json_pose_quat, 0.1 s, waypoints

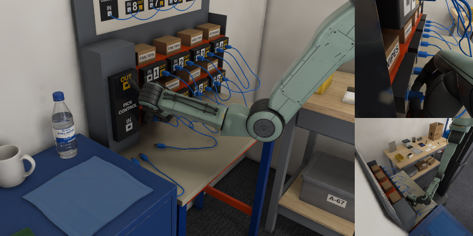R 681 118 96, 54 0 -84, 1 -100 0, 3, tips 18 38 128, 24 67 133, 8 54 76, -14 52 67. Base. Camera -176 830 714, 63 -61 -48, -69 -72 2
{"arm": {"position": [0.681, 0.118, 0.096], "rotation": [0.001, -0.960, -0.005, -0.281], "gripper": 0.003, "thumb": [0.018, 0.038, 0.128], "index": [0.024, 0.067, 0.133], "middle": [0.008, 0.054, 0.076], "ring": [-0.014, 0.052, 0.067]}, "base": [0.000, 0.000, 0.000]}

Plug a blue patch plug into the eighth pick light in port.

{"arm": {"position": [0.683, 0.119, 0.097], "rotation": [0.002, -0.960, -0.006, -0.281], "gripper": 0.000, "thumb": [0.023, 0.047, 0.124], "index": [0.026, 0.060, 0.125], "middle": [0.008, 0.053, 0.082], "ring": [-0.014, 0.051, 0.072]}}
